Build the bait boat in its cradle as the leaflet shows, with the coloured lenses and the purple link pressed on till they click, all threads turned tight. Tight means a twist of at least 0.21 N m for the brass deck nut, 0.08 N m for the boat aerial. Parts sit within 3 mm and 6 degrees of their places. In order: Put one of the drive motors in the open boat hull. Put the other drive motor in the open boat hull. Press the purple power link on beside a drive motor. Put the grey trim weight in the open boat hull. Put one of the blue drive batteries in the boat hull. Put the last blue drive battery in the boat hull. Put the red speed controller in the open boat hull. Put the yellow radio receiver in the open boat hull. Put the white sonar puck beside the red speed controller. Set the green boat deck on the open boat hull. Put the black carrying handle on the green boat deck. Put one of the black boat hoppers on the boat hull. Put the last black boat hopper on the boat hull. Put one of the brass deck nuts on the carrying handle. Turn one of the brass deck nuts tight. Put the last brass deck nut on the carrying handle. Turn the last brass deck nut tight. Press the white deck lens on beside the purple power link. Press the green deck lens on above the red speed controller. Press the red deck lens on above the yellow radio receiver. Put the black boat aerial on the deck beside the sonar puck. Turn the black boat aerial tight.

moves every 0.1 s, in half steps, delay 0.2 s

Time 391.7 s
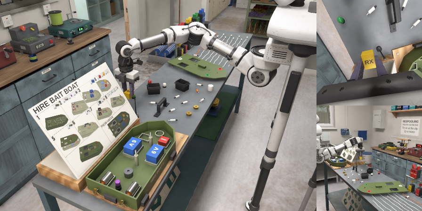C533 R460667530500600500588500452031e542605566

R546504437499430498500
R542512435500430500500
R537516431500430500500
R529522427499430498500
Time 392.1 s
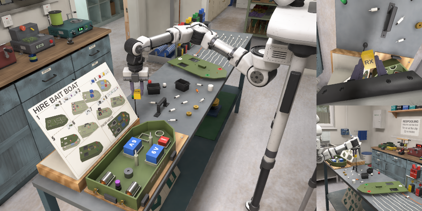C533 R472662517500600500600500501031e544608571

R523526422499430498500
R519526417499430498500
R515530408500430500500
R507538404498434501500
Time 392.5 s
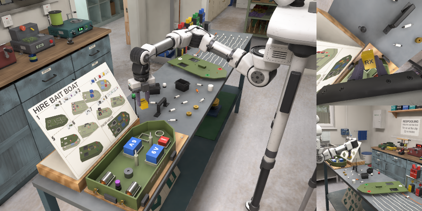C533 R478667502500600501586500552031e540611567

R503554416498450501500
R499566437500466500500
R497564462500482500500
R500550483500492500500
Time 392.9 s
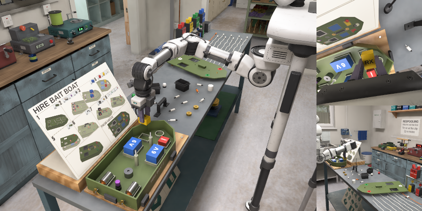C533 R480675482500600500553500585031e532617555

R502526496
R500508500
hold
R500500500
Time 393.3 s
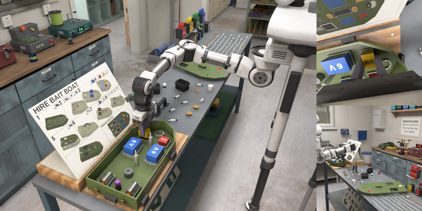C533 R480686477500600500545500589031e529623551

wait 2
R503500498498500501500
R505504496
R503506498
R500508500
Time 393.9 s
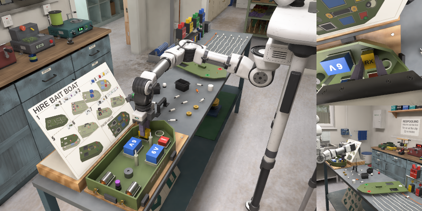C533 R480686477500600500545500589031e529623552

R500510500
R500512500
R500508500
R500504500
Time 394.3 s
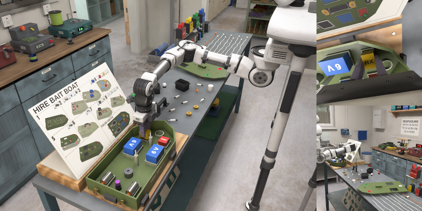C533 R480688477499600500545501589031e529624552

hold
hold
hold
R500506500
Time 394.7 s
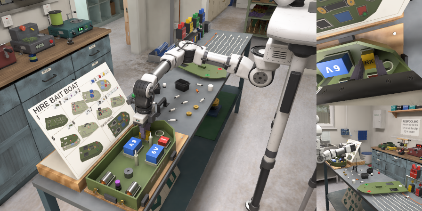C533 R480689477499600500545501589031e529624552

R500510500
R500510500
R500508500498500501510
R500504500498500501509
hold
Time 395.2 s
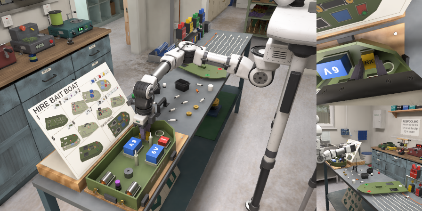C533 R480691477499600500545501589031e529625552

hold
hold
hold
hold
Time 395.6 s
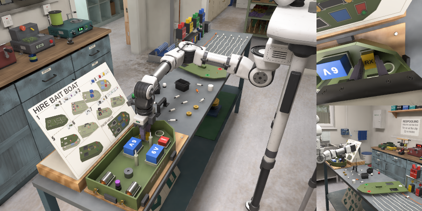C533 R480691477499600499545501589039e529625552

hold
R500472500
R502444503
R518432524e515468524
R538438549e527470552
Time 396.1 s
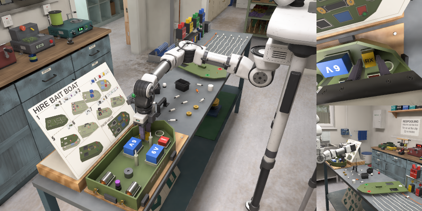C533 R480687477499600499545502589040e529624552

R558462577e543476580
R571486592e557488599
R577498600499498498500
R578502601500498497508
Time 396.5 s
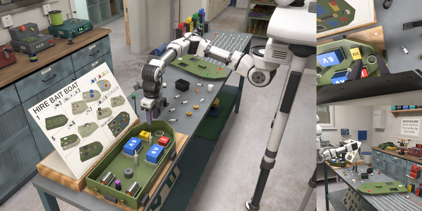C533 R490677489498600499545501589040e536618563

R578504601
R577504600
R577504600499498498500
R578504601
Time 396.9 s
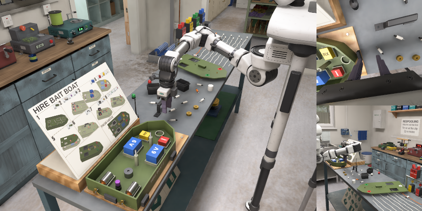C533 R507677510499600499545501589040e552616585

R578504601502498499500e618514571
R578504601502498499500
R578506601
R578504601499498498500
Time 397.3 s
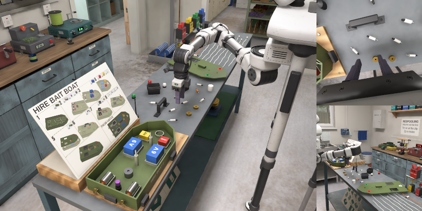C533 R524678532499600500543501590048e576618601

R577504600
R577504600502498499500e644526515
R577504600e644530502
R577506600502498499500
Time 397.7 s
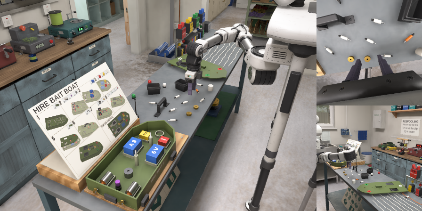C533 R541679553499600499542501591048e607622610

R577506600
R577504600
R571504594
R564504585
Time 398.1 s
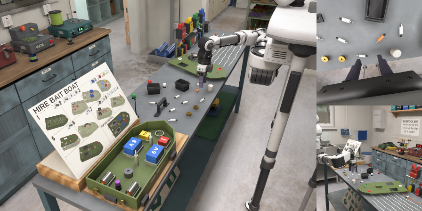C533 R558680575499600500541501591048e638628608

R551504564502498499500
R536502546
R518502524
R506500508
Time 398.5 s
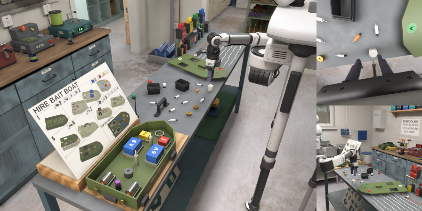C533 R571681591499600500541500591048e659632600

hold
hold
R499522498e497516502
R500542497e498530501
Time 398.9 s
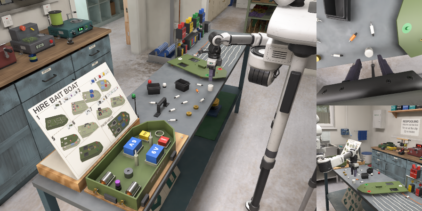C533 R572681593500600500541500591048e662632598

R500554497
R499556498
R499548498
R502538499
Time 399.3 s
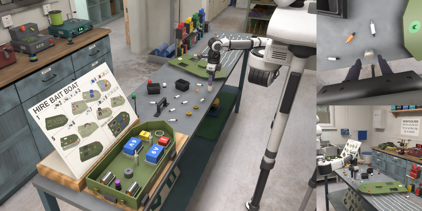C533 R572690592500600500541500591048e662637598

R500520500
R500506500
hold
R500500500500500500460
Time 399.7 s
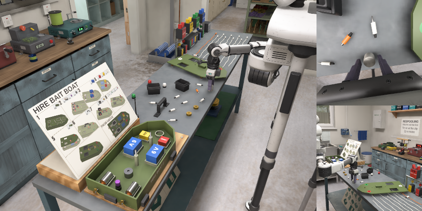C533 R572697592500600500541500591048e662641598

R500500500500500500460
R500500500500500500460
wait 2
R500500500500500500463
hold
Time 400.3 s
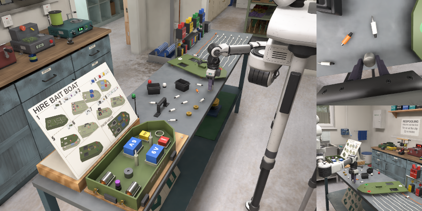C533 R572697592500600500541500591031e662641598

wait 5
R500468500
R496440495
R477446468
R455468434
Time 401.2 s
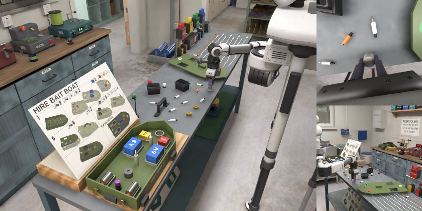C533 R572694592500600500541500591030e662640598

R441480415
R434484405498502501500
R433484400e379478538
R433486400e370482532
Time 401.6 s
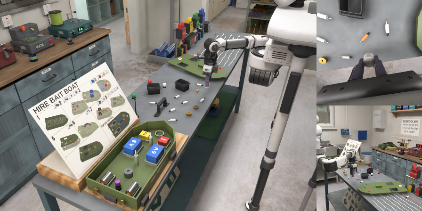C533 R564686580500600501541499591030e650633604

R433486403500502500500
R433486400
R433486400
R433484403498502501500
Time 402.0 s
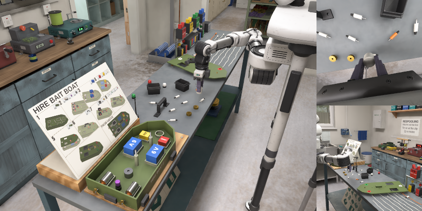C533 R549682559500600501542500591030e622628611

R433484403
R433486400
R433486400500502500500
R434486402
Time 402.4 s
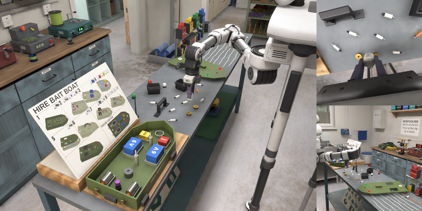C533 R534679538500600500543500590030e591621608

R434486402e389490432
R434486402
R433486403
R431488402501502502500
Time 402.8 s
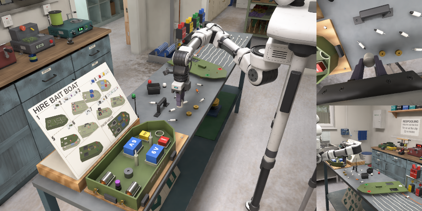C533 R520676517500600500544500590030e564617594

R433494400
R436504405498502501500
R447528423
R460552445
